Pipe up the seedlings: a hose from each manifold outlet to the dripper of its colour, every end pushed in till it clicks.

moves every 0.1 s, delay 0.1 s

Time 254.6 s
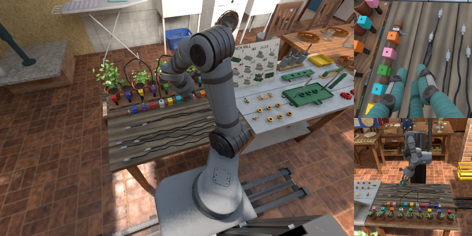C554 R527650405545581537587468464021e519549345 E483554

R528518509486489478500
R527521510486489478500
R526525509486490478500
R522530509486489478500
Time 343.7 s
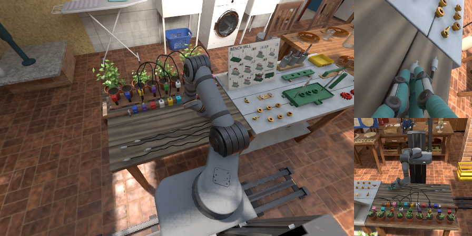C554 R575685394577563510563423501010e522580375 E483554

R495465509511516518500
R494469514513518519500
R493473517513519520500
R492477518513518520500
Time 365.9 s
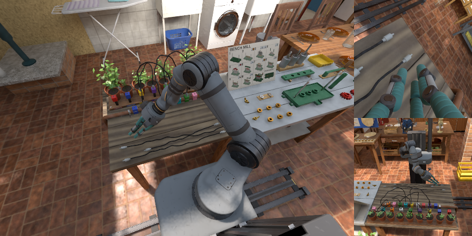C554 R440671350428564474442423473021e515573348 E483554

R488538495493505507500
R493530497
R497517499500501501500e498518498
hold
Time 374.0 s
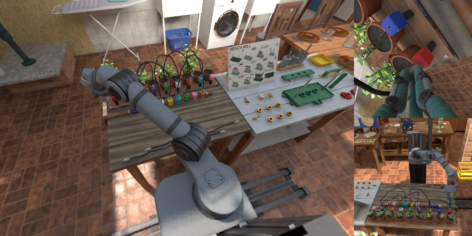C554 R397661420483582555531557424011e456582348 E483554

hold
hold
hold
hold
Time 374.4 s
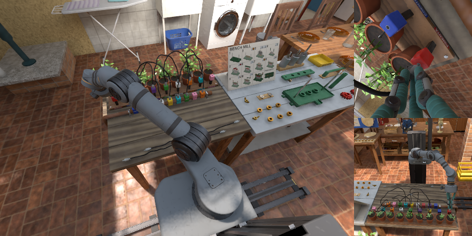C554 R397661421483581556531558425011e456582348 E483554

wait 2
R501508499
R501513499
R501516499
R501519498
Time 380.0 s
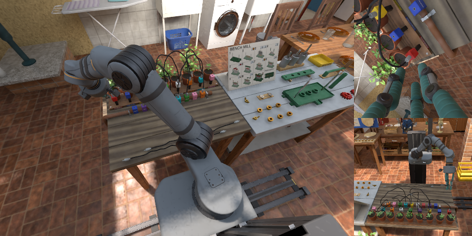C554 R415632389487584553539553425023e476551329 E483554

R557509489489488475500
R554511495488487474500
R550512498486488475500
R548513500484489476500
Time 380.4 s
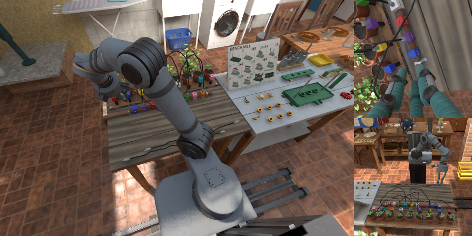C554 R438636385510592537567521429021e480550332 E483554

R546515501481490478500
R544517501479492480500
R542520502478493480500
R540523503478493480500
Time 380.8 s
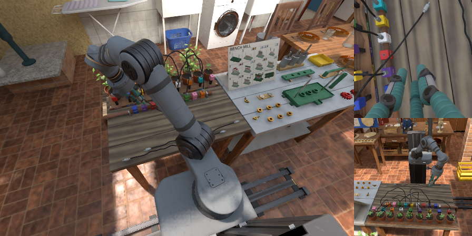C554 R457643386535593512576479438021e475557343 E483554

R539527502478493481500
R537531502478493481500
R535537502478492481500
R531542501478492481500
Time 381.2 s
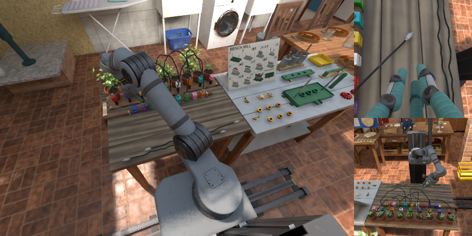C554 R473657387560579487570441460021e467577357 E483554

R526545501481493483500
R519545499485494487500
R513540498491496492500
R507532498
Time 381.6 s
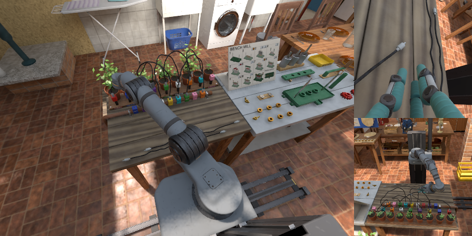C554 R481673386574562476559422480021e462601363 E483554

R503517500
R500506501501500501500
hold
hold
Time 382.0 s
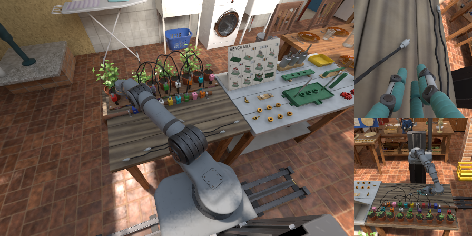C554 R483680386575561476558421481021e462610363 E483554

hold
hold
R510501504500499501500
R521502508500498502500
R530505510501497502500
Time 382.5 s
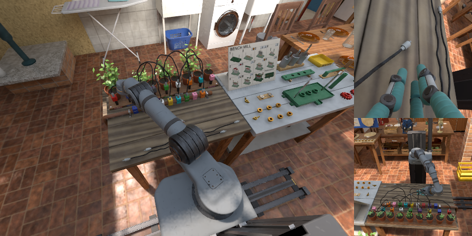C554 R486680388575562477559421482021e463608364 E483554

R532508510501496503500
R528511509
R522513507
R514513504
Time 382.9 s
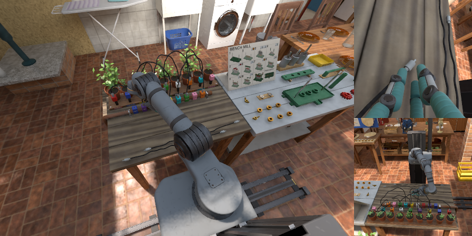C554 R499685392574564480562423484021e471600369 E483554

R507512501
R505509499
R505506498500500500492
R505504498
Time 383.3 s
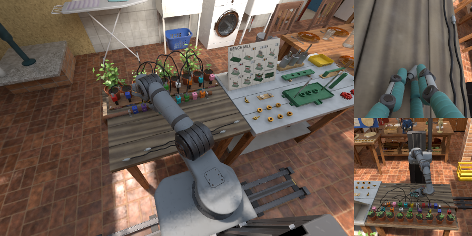C554 R502689391574564480562423484021e473602370 E483554

R504503498500500500479
R503502499
R503502499
hold
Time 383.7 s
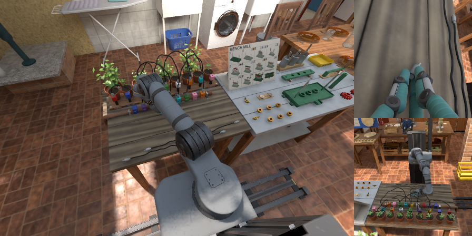C554 R503690391574564480562423483011e473602371 E483554

hold
hold
hold
hold
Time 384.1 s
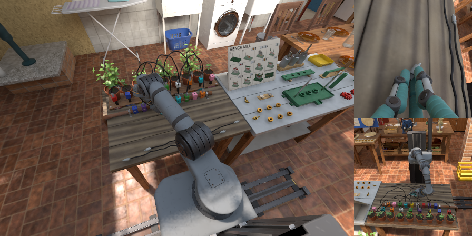C554 R504690391574564480562423483010e473602371 E483554

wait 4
R498488500505501505500
R495476501511503510500
R490470502516506514500e520437488
R485473503518507517500e524440483
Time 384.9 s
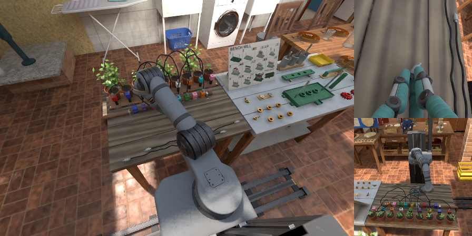C554 R502683391567573486568432474010e478584368 E483554

R481478505519507518500e524447479
R480482505520507518500
R479484506520507518500
R478487508520507518500
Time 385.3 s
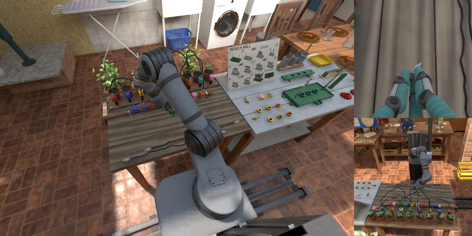C554 R494675393545589506579463450010e488564357 E483554

R478490509520507518500
R478491509520507518500
R478492509519507518500
R478494509518508519500
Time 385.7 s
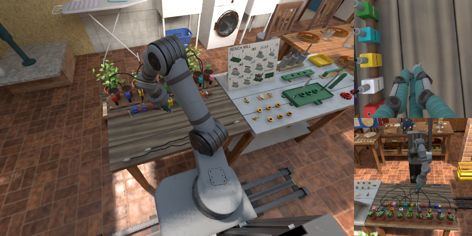C554 R486671397525593527578497438010e493556350 E483554

R477495510515510521500
R476495511511511523500
R475496514509512524500
R473497517509512525500
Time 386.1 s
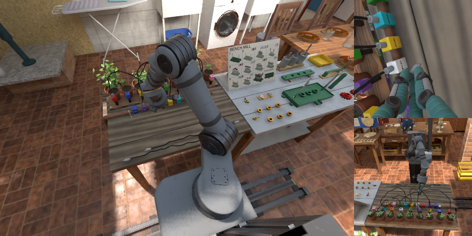C554 R475668402500588548562538431010e502556345 E483554

R472499520509512523500
R473500523508510521500
R478501524505506514500
R485501522
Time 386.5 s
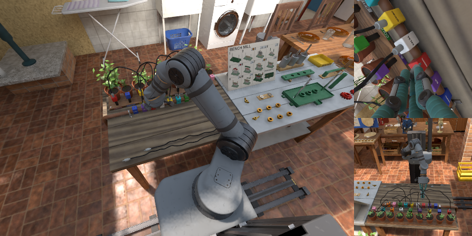C554 R463668410482579559535561429010e506566344 E483554

R492501515
R497501507
hold
R501499500
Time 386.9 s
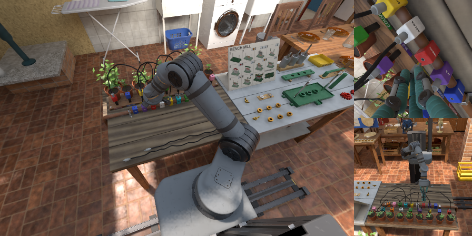C554 R460668415481578560533563430010e505567346 E483554

hold
hold
hold
hold
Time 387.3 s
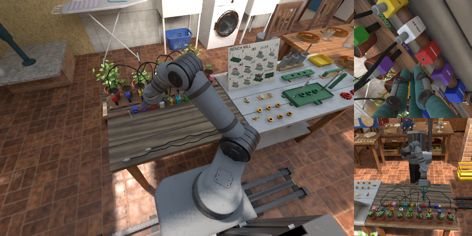C554 R460668415481578560533563430010e505567346 E483554

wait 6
R500501500
R501505500500500501500
R501509500500500502500
R500509500
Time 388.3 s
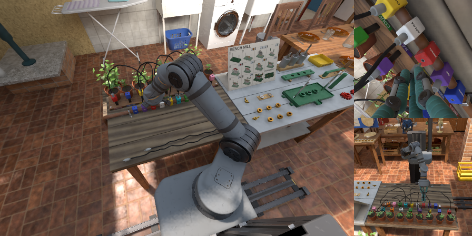C554 R461670415480577560532563429010e506569346 E483554

R498507502
R498506501
R500505500
R501504499
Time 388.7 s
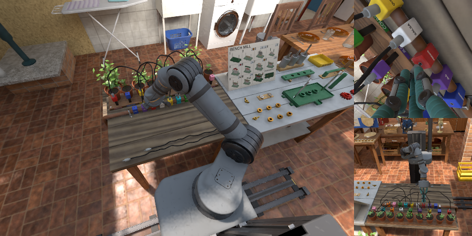C554 R460672416479577561532564430010e506571347 E483554

hold
hold
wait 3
R501507499
R501511499
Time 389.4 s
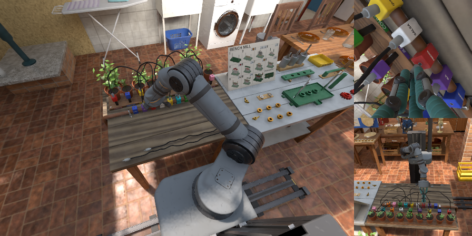C554 R460673416479577561532564430010e506572347 E483554

R502514499
R502516499
R502519499
R502522498
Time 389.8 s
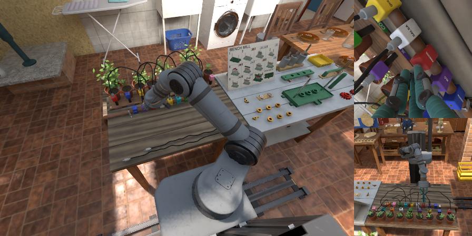C554 R459674416479575562531566431010e506575347 E483554

R502524498
R503525498496500498500
R503526498
R503525498
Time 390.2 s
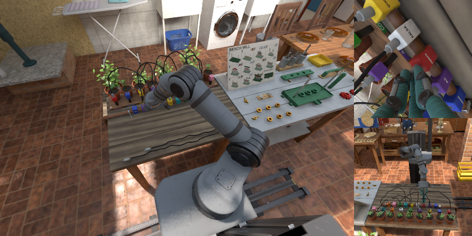C553 R459675417478573564529568433010e506577347 E483554

R502514499
R501504500
R501502500
hold
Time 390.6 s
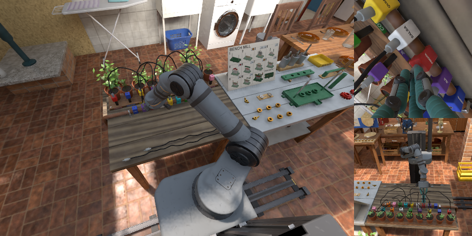C554 R460675415479576561531564430010e506573346 E483554

R501502499
hold
hold
R500500500499500499517
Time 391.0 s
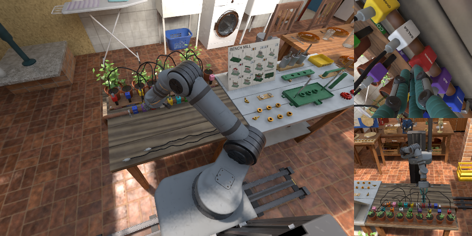C554 R460675415479577561531564430010e506574346 E483554

R500499500
R500498500500500500500
R501496497
R504488491
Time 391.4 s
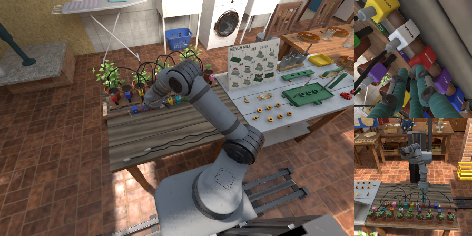C554 R460674415480577560532564430022e506573347 E483554

R506480484
R511469476500499498500
R517462469499497495500
R527460467498494488500
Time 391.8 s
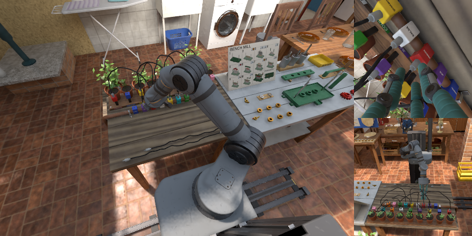C554 R464664407480577560533563430027e511560338 E483554

R538463468497492481500
R548472471496490477500
R557480475495488475494
R562487480495487474500
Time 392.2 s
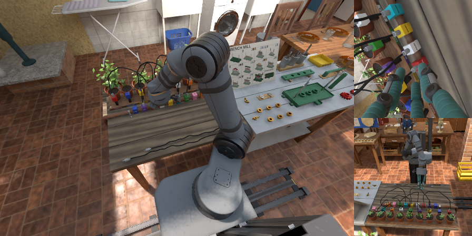C554 R478650395491582556554551433027e518545331 E483554

R564492485495487473500
R562496488494488473500
R561499490491488473500
R561502492487489475500
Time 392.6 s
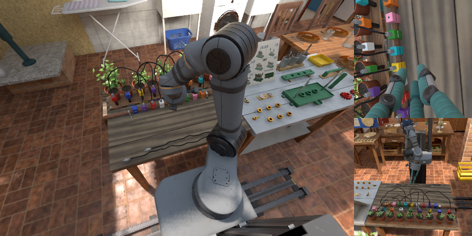C554 R508645387515586549582517446021e528539325 E483554

R561503493484491476500
R560506494483491477500
R559509494482491477500
R559512495482491477500
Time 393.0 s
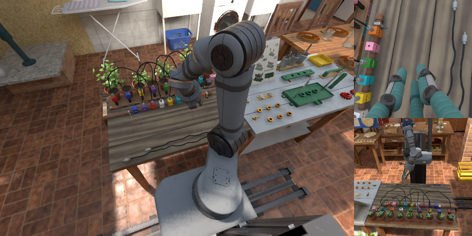C554 R533647384538586533588476460021e529540331 E483554

R560516496482492476500
R560522497483491477500
R558527497483491478500
R555535497484492478500
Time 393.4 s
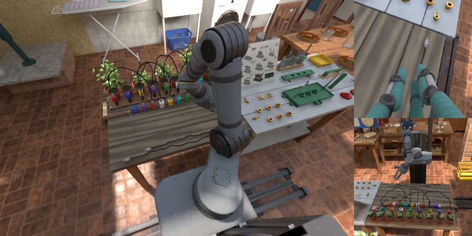C554 R559655383562576518578440482021e526549348 E483554

R548541500485492480500e491555553
R538544501488493484500
R527543501491494489500
R516539501495496494500
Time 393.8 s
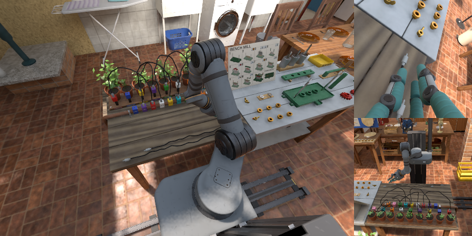C554 R578673382579560510560420504021e523573368 E483554

R509531501
R504518501
hold
hold
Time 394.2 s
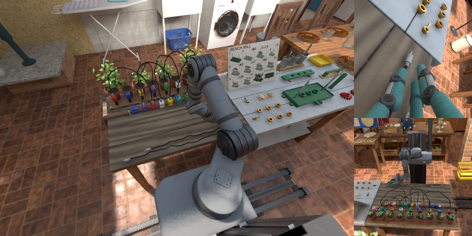C554 R581683383581557511557418507021e523582372 E483554

R500500500500500500500
hold
R501500500
R508500503500502500500
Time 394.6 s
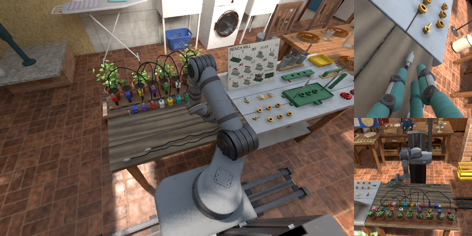C554 R581683383581557511557418507021e523582372 E483554

R516501506500503501500
R519507507500503501500
R517512506500502500500
R510513504
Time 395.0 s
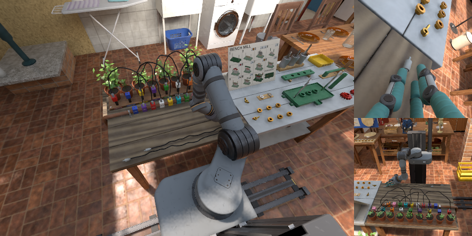C554 R587685385581558507558419505021e530585375 E483554

R504511502
R502508500
R503505501500500500492
R504504502
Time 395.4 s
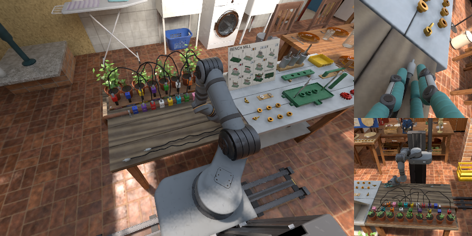C554 R590690386581558507557418505021e532588376 E483554

R503504502500500501480
R502503501
R502503501
R502503501500500500500
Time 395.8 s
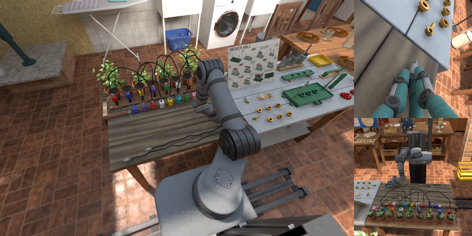C554 R591690387581558507558419505011e533589377 E483554

hold
hold
hold
hold
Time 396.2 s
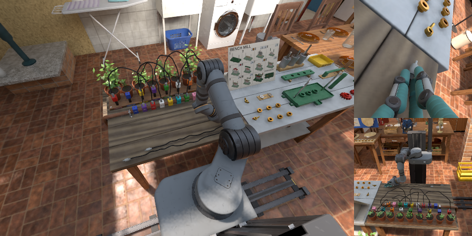C554 R591690387581558507557418505010e533589377 E483554

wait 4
R501488503502503504500
R500473506505506508500
R499464510509511513500
R497463515512515517500
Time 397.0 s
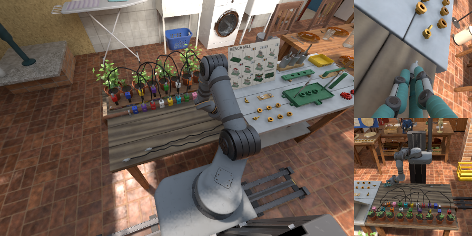C554 R591683388577564505564423497010e538575372 E483554

R495467521513517519500
R493472525514517519500
R492477526514517519500
R493481527514517519500
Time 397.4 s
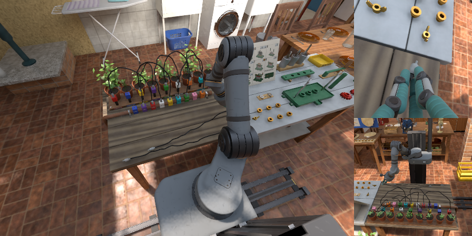C554 R588669397557582503578447466010e549558362 E483554

R493484528514517520500
R493486529514516520500
R492487529514516520500
R491488529514517520500
